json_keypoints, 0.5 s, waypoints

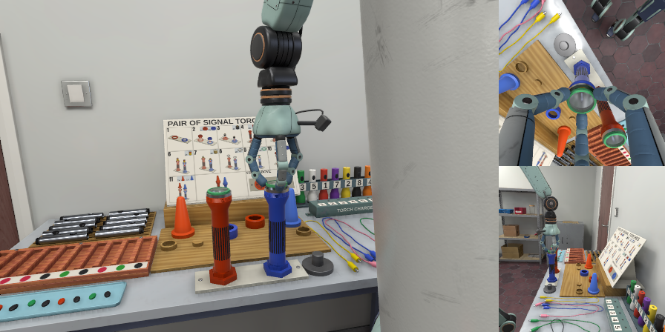R 363 -2 205, 0 0 -100, -17 99 0, 39, tips 0 -28 146, 23 13 146, -24 14 146. Base. Camera -134 303 351, 88 -43 -19, -45 -89 -3
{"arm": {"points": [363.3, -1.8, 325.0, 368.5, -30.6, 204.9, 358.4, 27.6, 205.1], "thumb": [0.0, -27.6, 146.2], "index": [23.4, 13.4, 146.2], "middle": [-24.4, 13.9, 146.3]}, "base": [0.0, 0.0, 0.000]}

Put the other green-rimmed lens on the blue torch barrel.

{"arm": {"points": [363.3, -2.0, 325.4, 369.5, -36.6, 205.3, 357.4, 33.2, 205.5], "thumb": [0.0, -34.0, 146.4], "index": [30.2, 17.1, 146.4], "middle": [-30.3, 17.5, 146.6]}, "base": [0.1, 0.0, 0.000]}
